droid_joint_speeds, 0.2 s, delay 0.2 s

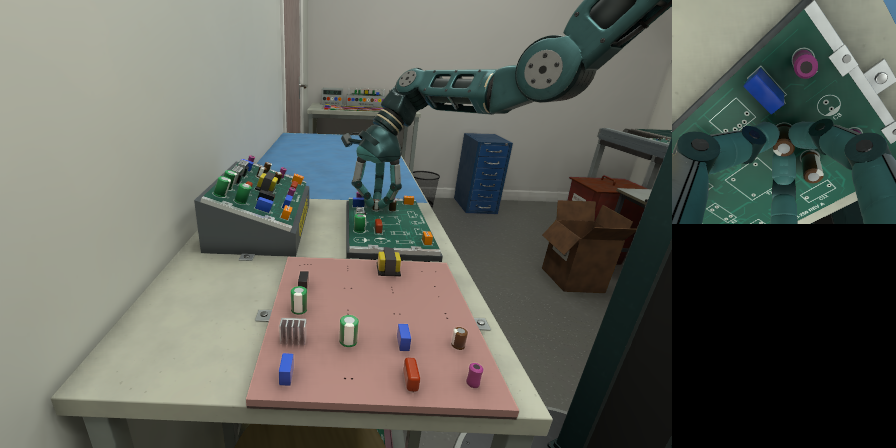R joints 73 31 56 38 -74 107, 286 -449 817, 0 2 -100, -100 10 0, 11, tips 0 -13 152, 12 7 152, -13 7 152. Torso joints 735. Base. Camera 696 234 1100, -38 -83 -40, -91 41 3

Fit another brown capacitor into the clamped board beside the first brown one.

[0.00, -0.01, 0.02, 0.00, -0.01, 0.01, 0.96, 0.000, -0.043, 0.019, 0.049, 0.029, 0.033, -0.050, 0.040, 0.033, 0.000, 0.000, 0.000, 0.00]
